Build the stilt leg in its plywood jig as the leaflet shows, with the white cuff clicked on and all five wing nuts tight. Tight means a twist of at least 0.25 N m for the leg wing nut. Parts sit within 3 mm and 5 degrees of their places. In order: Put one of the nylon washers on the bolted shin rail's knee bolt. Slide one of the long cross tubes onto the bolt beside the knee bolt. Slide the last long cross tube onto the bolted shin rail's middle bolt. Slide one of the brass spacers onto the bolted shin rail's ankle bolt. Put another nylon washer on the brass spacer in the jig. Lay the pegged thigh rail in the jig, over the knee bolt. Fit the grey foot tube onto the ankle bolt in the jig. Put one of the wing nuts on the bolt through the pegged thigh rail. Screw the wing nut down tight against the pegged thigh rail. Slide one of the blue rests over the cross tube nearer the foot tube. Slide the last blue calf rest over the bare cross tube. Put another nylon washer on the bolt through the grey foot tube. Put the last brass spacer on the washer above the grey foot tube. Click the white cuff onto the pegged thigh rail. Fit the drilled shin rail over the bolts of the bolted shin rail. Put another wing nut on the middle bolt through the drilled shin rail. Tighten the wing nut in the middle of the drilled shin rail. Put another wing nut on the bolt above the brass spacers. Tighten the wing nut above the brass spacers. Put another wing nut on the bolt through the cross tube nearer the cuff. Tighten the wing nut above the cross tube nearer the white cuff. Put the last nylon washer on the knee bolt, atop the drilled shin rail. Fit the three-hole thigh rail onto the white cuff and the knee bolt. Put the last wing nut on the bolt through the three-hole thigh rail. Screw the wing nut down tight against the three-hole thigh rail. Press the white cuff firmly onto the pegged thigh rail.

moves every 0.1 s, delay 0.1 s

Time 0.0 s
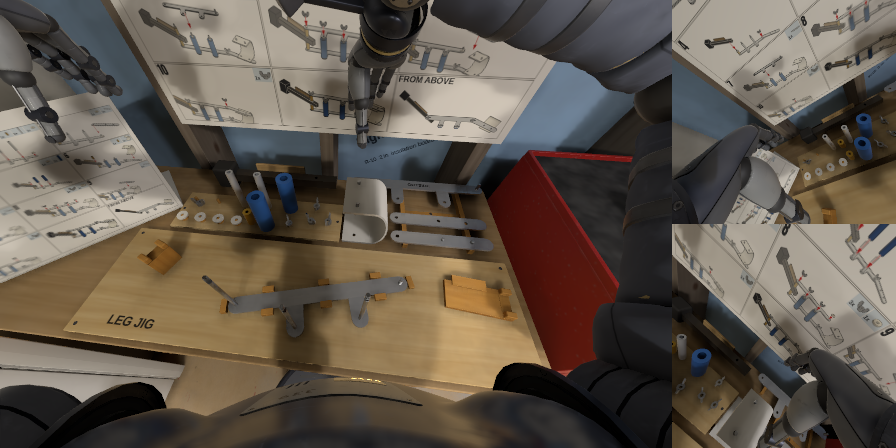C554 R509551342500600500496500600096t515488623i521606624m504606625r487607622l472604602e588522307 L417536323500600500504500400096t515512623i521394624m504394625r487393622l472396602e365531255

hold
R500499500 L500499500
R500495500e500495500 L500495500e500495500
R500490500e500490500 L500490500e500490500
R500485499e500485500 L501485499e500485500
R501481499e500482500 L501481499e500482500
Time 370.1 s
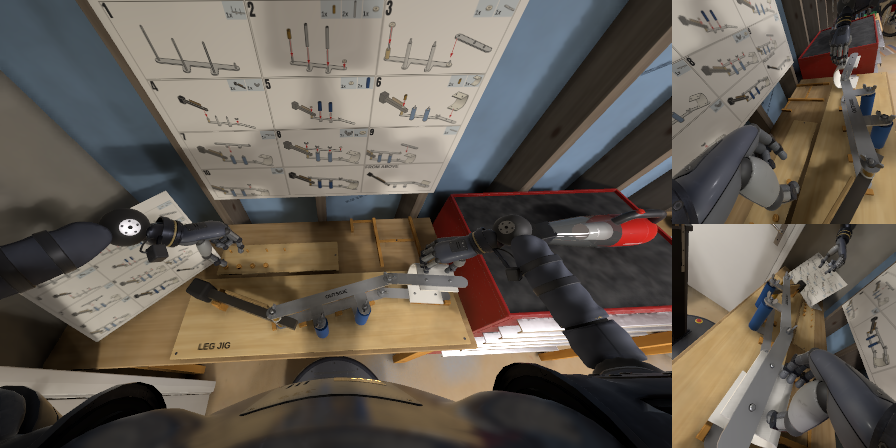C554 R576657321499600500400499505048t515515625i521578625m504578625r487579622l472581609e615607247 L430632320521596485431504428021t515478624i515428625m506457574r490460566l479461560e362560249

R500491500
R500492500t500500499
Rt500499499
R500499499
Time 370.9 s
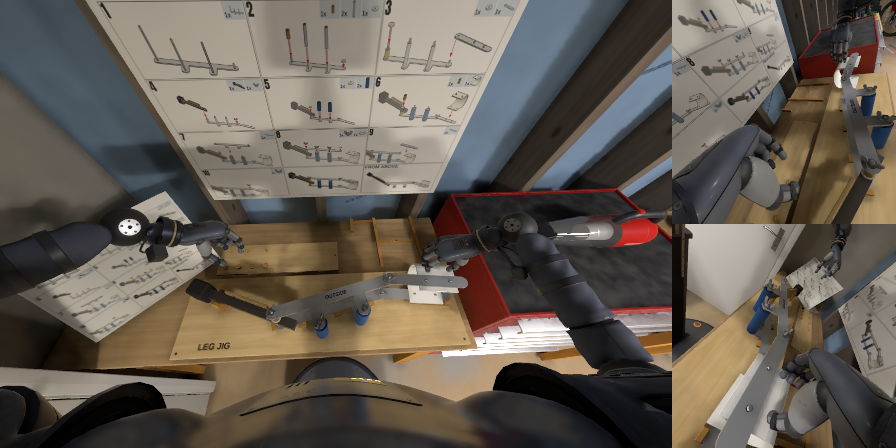C554 R576654321497600500400497506048t514515624i521578625m504578625r487579622l472581609e615606246 L430632320521596485431504428021t515478624i515428625m506457574r490460566l479461560e362560248

R513479489500510500500e509492480
R518478483499515500500
R521479480498518500500
R522479481498520501500
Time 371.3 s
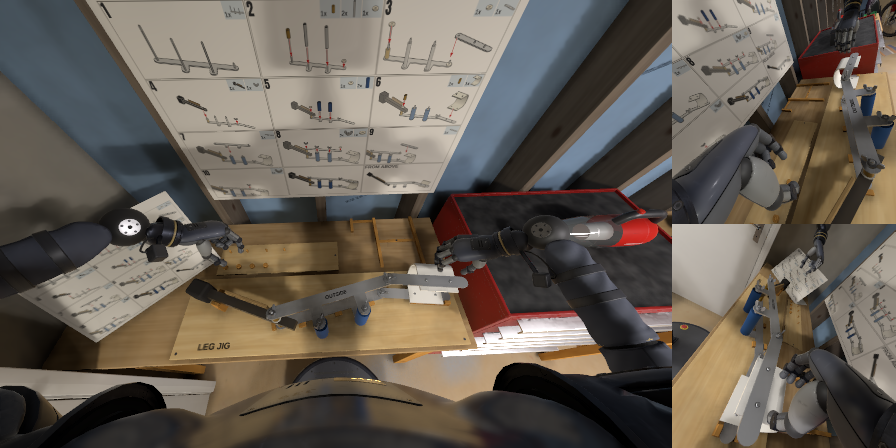C554 R582644315497600500403497524048t514515624i521578625m504578625r487579622l472581609e619603238 L430632320521596484431504428021t515478624i515428625m506457574r490460566l479461560e362560248

R523479480498522501500
R523479479498523501500
R524478478498524501500
R524478478498524501500
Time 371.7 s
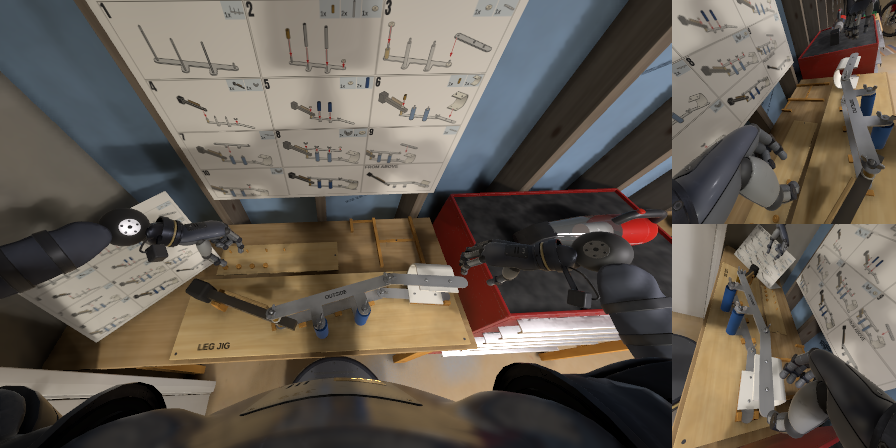C554 R592635306494600499416496555048t514515624i521578625m504578625r487579622l472581609e620599221 L430632320521596484431504428021t515478624i515428625m506457574r490460566l479461560e362560248

R524480479498523501500
R523481480498521501500
R522482480498518501500
R521484481498516501500
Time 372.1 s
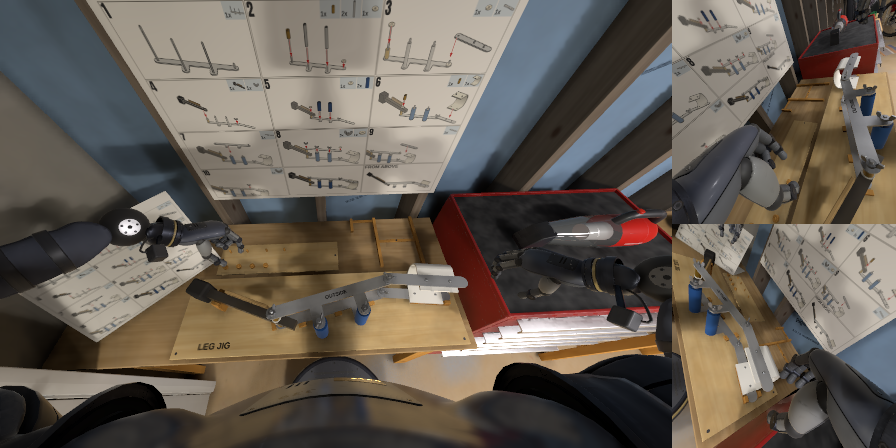C554 R602626297492600499439496579048t514515624i521578625m504578625r487579622l472581609e614599206 L430632320521596485431504428021t515478624i515428625m506457574r490460566l479461560e362560248

R518489484499512501500
R514494488499508500500
R508498494499504500500
hold
